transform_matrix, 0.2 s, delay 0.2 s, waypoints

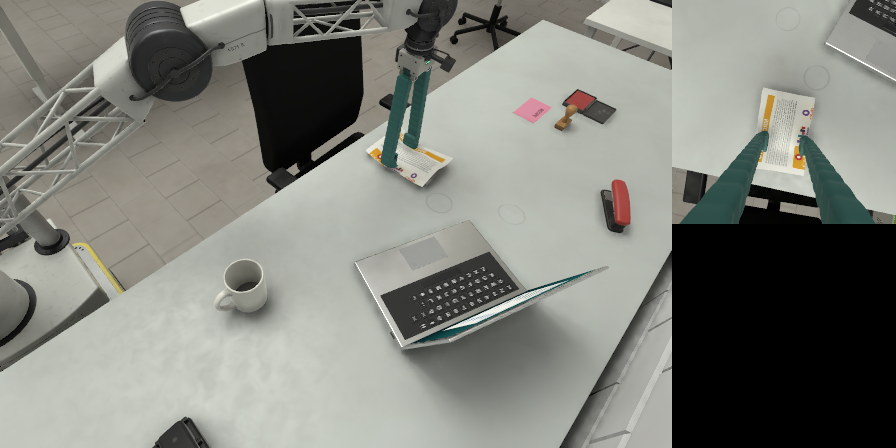R 484 1059 780, 0 5 -100, 6 -100 -5, 80. Camera 943 306 1535, -41 45 -79, 70 71 4
matrix: 0.998 0.059 0.000 0.484 0.059 -0.997 0.048 1.059 0.003 -0.048 -0.999 0.780; gripper: 0.080

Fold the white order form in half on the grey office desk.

matrix: 0.998 0.059 -0.003 0.484 0.059 -0.997 0.042 1.061 -0.001 -0.042 -0.999 0.778; gripper: 0.079
